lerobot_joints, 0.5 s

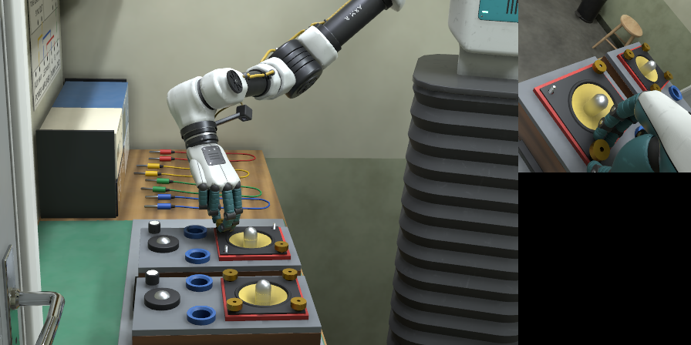R joints 19 42 74 69 -76 -56, 473 -456 132, -1 -1 -100, 73 69 -1, 23, tips 15 27 124, 24 65 125, 6 65 125, -10 40 66, -21 39 59. Torso joints 452. Base. Camera 1743 -95 697, -92 -21 -34, -24 97 4
{"j1.pos": 19.4, "j2.pos": 42.4, "j3.pos": 74.4, "j4.pos": 69.3, "j5.pos": -76.0, "j6.pos": -55.7, "grip.pos": 24, "thumb_x.pos": 15.2, "thumb_y.pos": 27.5, "thumb_z.pos": 124.0, "index_x.pos": 23.6, "index_y.pos": 65.1, "index_z.pos": 125.1, "middle_x.pos": 6.2, "middle_y.pos": 65.2, "middle_z.pos": 125.2, "ring_x.pos": -9.7, "ring_y.pos": 40.4, "ring_z.pos": 65.6, "little_x.pos": -21.2, "little_y.pos": 38.6, "little_z.pos": 59.4, "t1.pos": 452.0, "forward.pos": 0.0, "left.pos": 0.0, "turn_left.pos": 0.0}

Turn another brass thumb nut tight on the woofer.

{"j1.pos": 18.1, "j2.pos": 42.8, "j3.pos": 76.1, "j4.pos": 69.1, "j5.pos": -74.6, "j6.pos": -52.8, "grip.pos": 16, "thumb_x.pos": 15.4, "thumb_y.pos": 34.3, "thumb_z.pos": 123.3, "index_x.pos": 23.6, "index_y.pos": 60.9, "index_z.pos": 125.1, "middle_x.pos": 6.2, "middle_y.pos": 61.0, "middle_z.pos": 124.2, "ring_x.pos": -9.7, "ring_y.pos": 40.4, "ring_z.pos": 64.6, "little_x.pos": -21.2, "little_y.pos": 39.6, "little_z.pos": 58.4, "t1.pos": 452.0, "forward.pos": -0.1, "left.pos": 0.0, "turn_left.pos": 0.0}
